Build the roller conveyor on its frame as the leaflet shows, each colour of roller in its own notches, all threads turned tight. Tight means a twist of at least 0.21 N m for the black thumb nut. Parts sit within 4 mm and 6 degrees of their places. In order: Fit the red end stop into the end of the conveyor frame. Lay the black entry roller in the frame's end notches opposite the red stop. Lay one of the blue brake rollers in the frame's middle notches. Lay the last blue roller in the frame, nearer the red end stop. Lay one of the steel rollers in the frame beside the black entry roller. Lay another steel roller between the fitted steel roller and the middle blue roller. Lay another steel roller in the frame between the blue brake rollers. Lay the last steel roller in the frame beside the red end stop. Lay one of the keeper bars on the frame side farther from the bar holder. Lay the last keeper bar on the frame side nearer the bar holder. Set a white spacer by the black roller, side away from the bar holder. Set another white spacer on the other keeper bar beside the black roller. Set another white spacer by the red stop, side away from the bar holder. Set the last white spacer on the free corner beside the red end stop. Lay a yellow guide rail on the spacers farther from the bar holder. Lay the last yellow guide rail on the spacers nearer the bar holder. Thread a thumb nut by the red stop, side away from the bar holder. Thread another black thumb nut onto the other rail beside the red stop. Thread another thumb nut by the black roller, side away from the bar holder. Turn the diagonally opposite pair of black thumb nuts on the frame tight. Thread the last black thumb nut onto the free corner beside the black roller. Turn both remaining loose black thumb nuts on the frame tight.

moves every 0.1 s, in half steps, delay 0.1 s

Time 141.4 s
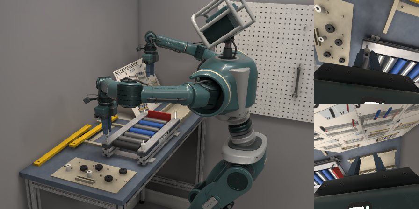C521 R495653764501600502542498591038e567617761 L451676619501600500541499591019e480608550

L500510500
L500512500
L500512500
L500512500
L500510500
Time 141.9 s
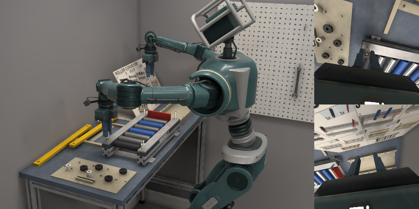C521 R495653764501600502542498591038e567617761 L451679619501600501541499591019e480610551

L500510500
L500510500
L500512500
L500512500
L500512500
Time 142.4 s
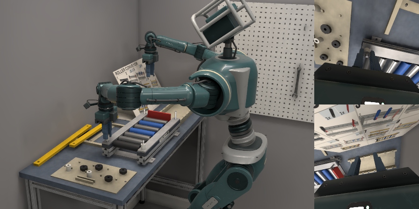C521 R495653764501600502542498591038e567617761 L451682619501600501541499591019e479611551

L500510500
L500508500
hold
hold
L500500500500500500513
